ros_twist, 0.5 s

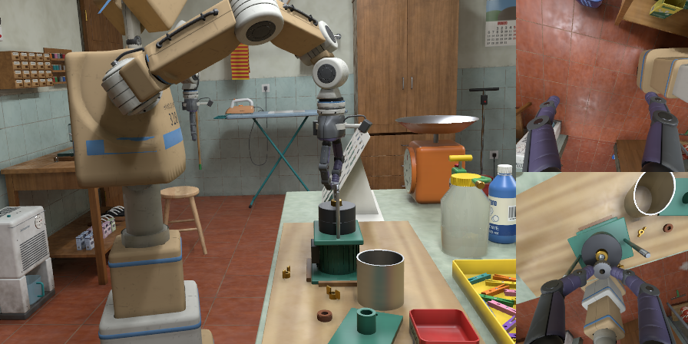R 438 -283 223, -1 1 -100, -60 -80 0, 22, tips 0 -19 145, 0 20 146. L 166 714 232, 0 0 -100, 0 -100 0, 126, tips 0 75 146, 0 -74 147. Base. Camera 117 -1365 470, 14 97 -19, 99 -15 -5

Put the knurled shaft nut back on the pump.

right_twist: {linear: {x: 0.011, y: -0.006, z: -0.012}, angular: {x: -0.01, y: -0.01, z: 0.09}}
right_gripper: {position: 0.007}
right_thumb: {thumb_x: 0.000, thumb_y: 0.000, thumb_z: 0.000}
right_index: {index_x: 0.000, index_y: 0.000, index_z: 0.000}
left_twist: {linear: {x: 0.000, y: 0.000, z: 0.000}, angular: {x: 0.00, y: 0.00, z: 0.00}}
left_gripper: {position: 0.126}
left_thumb: {thumb_x: 0.000, thumb_y: 0.000, thumb_z: 0.000}
left_index: {index_x: 0.000, index_y: 0.000, index_z: 0.000}
cmd_vel: {linear: {x: 0.000, y: 0.000}, angular: {z: 0.000}}
